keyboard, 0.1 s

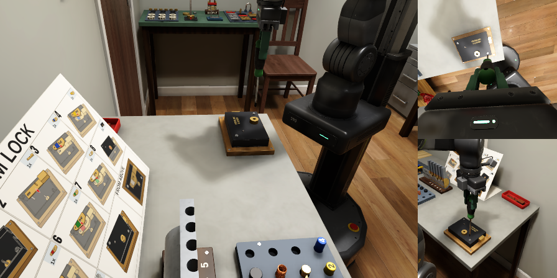R 155 245 760, 0 100 0, 7 0 100, 31. Base. Camera 489, 2 58 81, 100 -3 0

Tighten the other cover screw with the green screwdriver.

> f6 x10
